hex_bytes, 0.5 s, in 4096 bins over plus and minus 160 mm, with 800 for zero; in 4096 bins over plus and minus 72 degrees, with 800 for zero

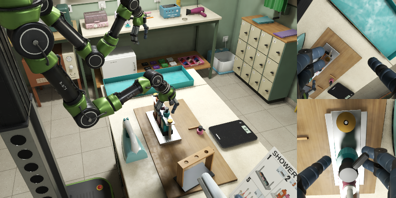R 68 835 1012, 0 100 0, -95 0 -32, 49, tips 0 -34 146, 12 32 147, -12 33 147. L -63 573 1354, 0 100 0, 58 0 81, 69, tips 0 44 146, 12 -43 147, -12 -43 147. Base. Camera 1006, -2 59 81, 100 3 0

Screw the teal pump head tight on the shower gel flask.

800800800800800800C458008768018007A68018007A680180080080080080080071C800800800800800800800800800800800800
